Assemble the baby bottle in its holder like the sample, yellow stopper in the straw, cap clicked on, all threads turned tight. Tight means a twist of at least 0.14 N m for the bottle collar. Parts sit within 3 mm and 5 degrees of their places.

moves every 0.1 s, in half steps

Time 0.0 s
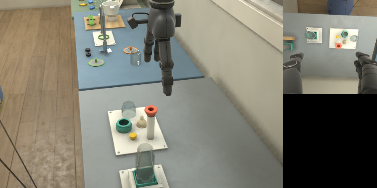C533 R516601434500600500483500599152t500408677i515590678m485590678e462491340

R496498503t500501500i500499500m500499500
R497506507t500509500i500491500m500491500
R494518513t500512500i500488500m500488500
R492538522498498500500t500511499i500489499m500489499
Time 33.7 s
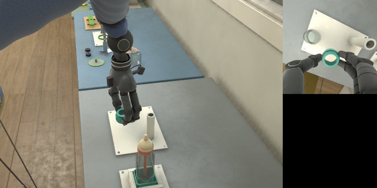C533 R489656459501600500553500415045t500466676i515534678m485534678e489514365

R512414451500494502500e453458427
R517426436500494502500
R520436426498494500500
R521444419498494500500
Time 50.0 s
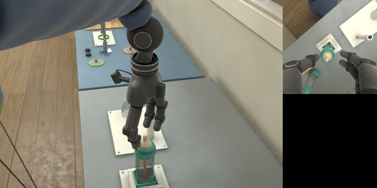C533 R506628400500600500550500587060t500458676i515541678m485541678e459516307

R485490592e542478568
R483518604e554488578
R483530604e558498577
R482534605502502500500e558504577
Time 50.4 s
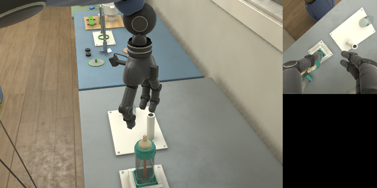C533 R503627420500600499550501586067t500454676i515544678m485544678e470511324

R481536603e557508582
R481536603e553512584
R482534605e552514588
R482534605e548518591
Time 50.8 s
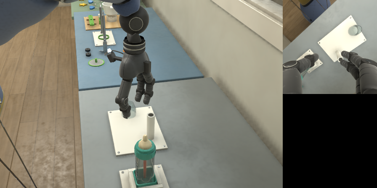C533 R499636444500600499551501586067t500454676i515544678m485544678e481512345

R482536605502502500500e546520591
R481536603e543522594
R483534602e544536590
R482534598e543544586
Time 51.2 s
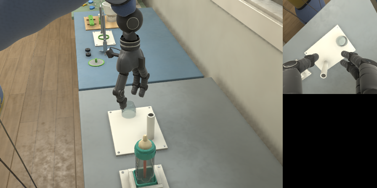C533 R495643466500600499552501585067t500454676i515544678m485544678e491516367

R485534590
R489534563502500498500
R492534534
R496520511
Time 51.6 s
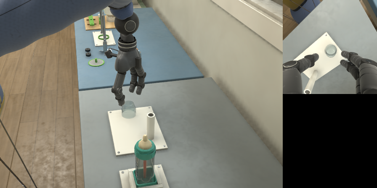C533 R493651480500600499552501585067t500454676i515544678m485544678e496522381

R498506502
hold
hold
R496508503t500503500i500497500m500497500
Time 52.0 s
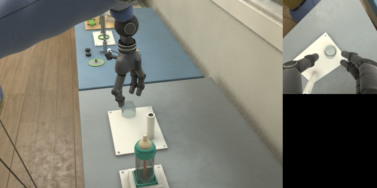C533 R493653480500600499552500585067t500454676i515544678m485544678e497523381

R496522503502500500500t500505500i500495500m500495500
R496534503m500495500e510524500
R496538501t500505500i500495500m500495500
R496532503500500500500t500505500i500495500m500495500
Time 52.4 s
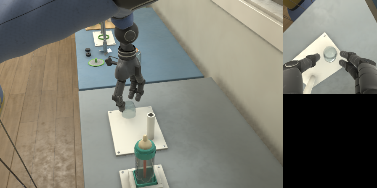C533 R493658481500600500552500585058t500459676i515540678m485540678e498528382

R496520501t500505500i500495500m500495500
R498510500t500505500i500495500m500495500
Rt500505500i500495500m500495500
Rt500505500i500495500m500495500
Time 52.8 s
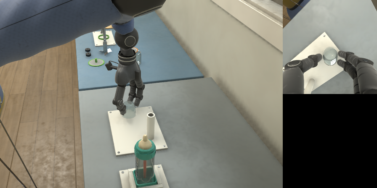C533 R493663480500600500552500585045t500466676i515533678m485533678e500530382

Rt500505500i500495500m500495500
Rt500499500i500499500m500495500
Rt500503499i500498499m500498499
R498494502t500508498i500494499m500495499
R498480502t500514497i500491498m500492498
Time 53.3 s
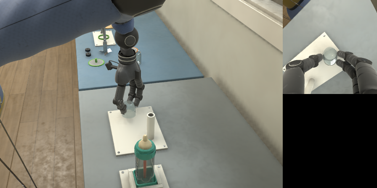C533 R493662480500600500552500585040t500468676i515531678m485530678e499530382

R497464496t500514496m500491497
R500448476i500489497m500489497e482466465
R506438452t500513496
R510436429
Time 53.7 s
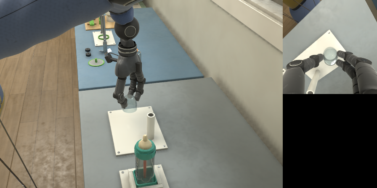C533 R494651473501600501552499585038t500470676i515530678m485530678e496523375

R512444417
R511446413e465474405
R511446413e460472407
R512446415e456476410
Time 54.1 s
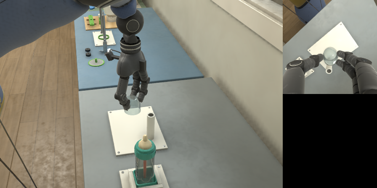C533 R497641457500600501552499585038t500470676i515530678m485530678e488517354

R512446415e454484410
R512444415e453486413
R511444413e451486415
R513446412e450488419
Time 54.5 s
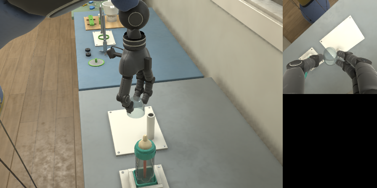C533 R500628435500600501552499585038t500470676i515530678m485530678e477513334

R514446414e448492422
R514446414e447496426
R512444415e445496430
R511444413e444498433
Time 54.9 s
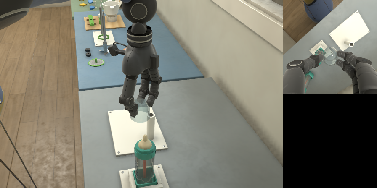C533 R503617416500600501552499585038t500470676i515530678m485530678e465512317

R512446415e445498440
R512458417e441484453
R511474425e438466468
R506500454e459468489
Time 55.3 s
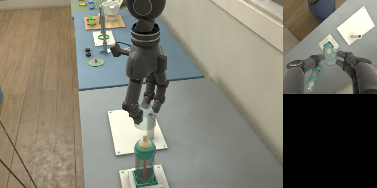C533 R506610399500600501552499585038t500470676i515530678m485530678e452508306

R501522482e487490498
R500520498
hold
hold
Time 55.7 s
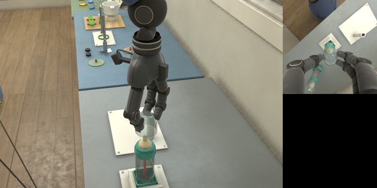C533 R506614398500600500552500585038t500470676i515530678m485530678e450506306

R496496503
hold
hold
hold
R499498504
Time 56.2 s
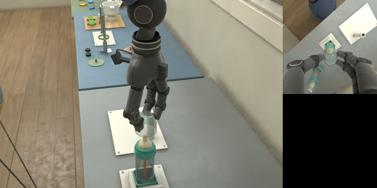C533 R506614398500600500552500585038t500470676i515530678m485530678e450506306

hold
hold
hold
R494514499
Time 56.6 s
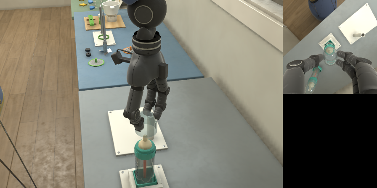C533 R506614398500600500552499585038t500470676i515530678m485530678e450506306

R493532497
R494546499
R496548501e518524499
R496540501
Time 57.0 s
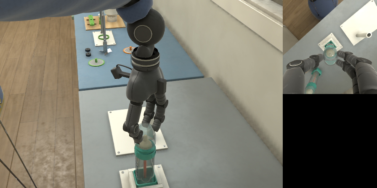C533 R506623398500600500552500585038t500469676i515530678m485530678e453510305

R496526503500500500500
R496518503
R498516502
R496518501
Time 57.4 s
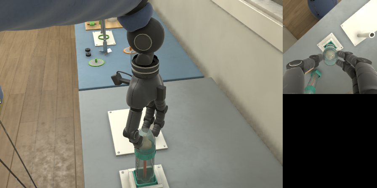C533 R506627398500600500552500585038t500469676i515530678m485530678e455512305

R496524501
hold
hold
hold
R496508501t500507498i500495499m500495499
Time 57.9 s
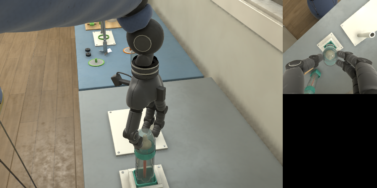C533 R506628398501600500552499585039t500468676i515530677m485530677e456513305

R496496501t500501500i500500501m500500501
R496496501t500499500i500501500m500501500
R496494501t500497500i500502500m500503500e498496500
R496476503t500496500i500504500m500504500e492488501
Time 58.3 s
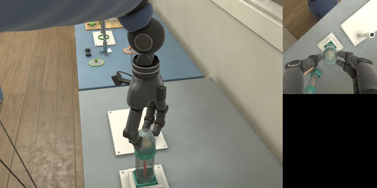C533 R506627397500600500552500585042t500466676i515532678m485531678e455512305

R494454503t500492500i500509500m500509500e486484500
R494424503t500484500i500516500m500516500e474472500
R489404504t500483500i500518500m500518500e468464501
R468406512e464464500
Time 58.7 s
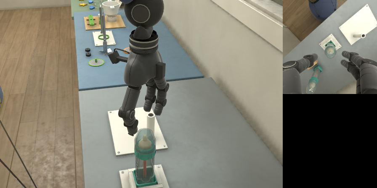C533 R504610398500600501552499585077t500449676i515549678m485549678e449506305

R447422519e465470498
R444448518e473480497
R456470514
R475488508
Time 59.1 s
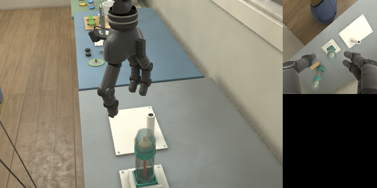C533 R495601401501600500552499586084t500446676i515553678m485553678e443500305

hold
R496498503
hold
hold
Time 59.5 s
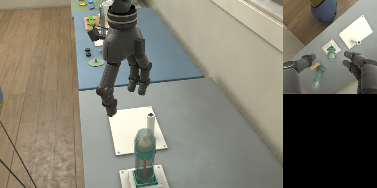C533 R494601401500600500552500585084t500446676i515553678m485553678e443500305

hold
hold
R496498501
hold
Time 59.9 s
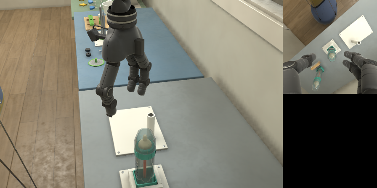C533 R494601401500600500552500585084t500446676i515553678m485553678e443500305

hold
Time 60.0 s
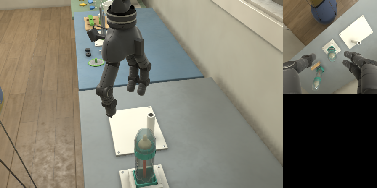C533 R494601401500600500552500585084t500446676i515553678m485553678e443500305

hold
hold
hold
hold
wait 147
done
